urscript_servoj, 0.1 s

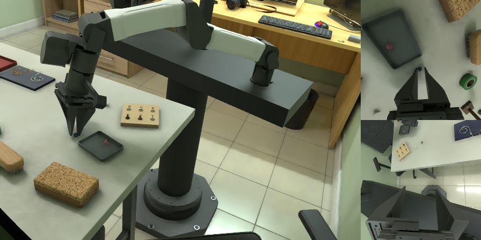R joints 62 -61 148 56 99 -120, 207 -162 184, 42 45 -79, 9 -89 -46, 75. L joints 30 74 27 63 94 -80, 597 52 17, 29 -9 -95, 90 -32 30, 18. Camera 998 587 508, -71 -43 -56, -58 81 11
servoj([1.0844, -1.0615, 2.5882, 0.9702, 1.7336, -2.0940]) # right
rq_move(0) # right
servoj([0.5232, 1.2865, 0.4635, 1.0926, 1.6331, -1.3941]) # left
rq_move(195) # left

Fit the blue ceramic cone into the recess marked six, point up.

servoj([0.5232, 1.2841, 0.4701, 1.0911, 1.6331, -1.3941]) # left
